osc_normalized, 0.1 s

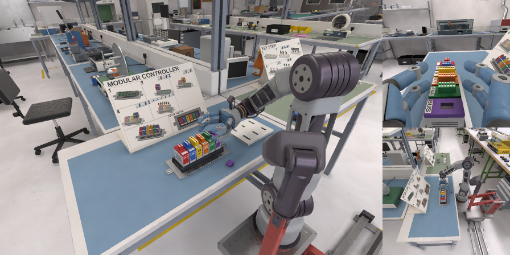R 604 110 111, -1 100 -8, 100 1 -1, 58, tips 18 -37 146, 18 37 146, -18 36 146, -18 -36 146. Base. Camera 137 493 520, 69 -46 -55, -57 -82 -4

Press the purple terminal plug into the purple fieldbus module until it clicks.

[-0.025, 0.005, 0.041, -0.035, -0.083, 0.049, 0.08, 0.000, 0.000, 0.000, 0.000, 0.000, 0.000, 0.000, 0.000, 0.000, 0.000, 0.000, 0.000, 0.000, 0.000, 0.000]
